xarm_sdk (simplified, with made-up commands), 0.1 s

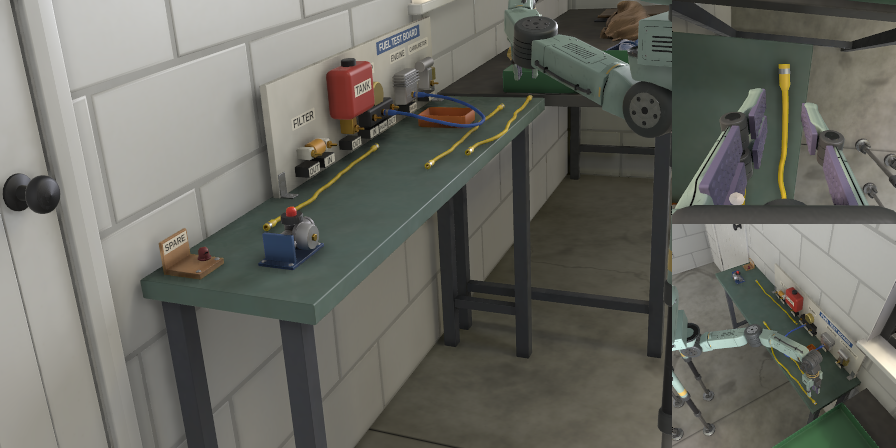R 813 -376 889, 8 -15 -99, -91 -42 0, 32. Base. Camera -573 1526 1361, 71 -61 -35, -67 -73 -9
arm.set_servo_cartesian([812.6, -376.4, 889.3, -179.8, -9.9, -65.1])
arm.set_gripper_position(224)
base.move(0.0, 0.0, 0.0)

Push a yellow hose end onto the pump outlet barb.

arm.set_servo_cartesian([812.6, -376.4, 887.3, -179.8, -9.9, -65.1])
base.move(-0.2, 0.0, 0.0)
